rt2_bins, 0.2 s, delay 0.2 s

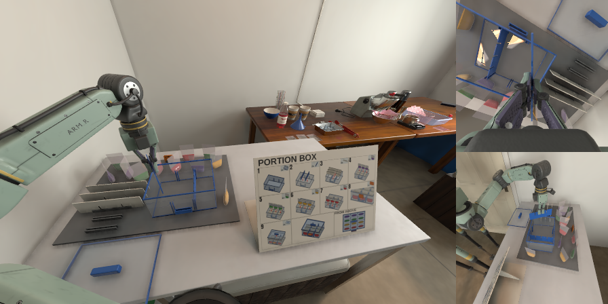R 681 83 198, -1 1 -100, -27 96 1, 2. Base. Camera 238 -30 542, 75 -27 -60, -34 -94 0

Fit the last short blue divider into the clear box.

0 129 122 122 127 130 121 255 128 128 128
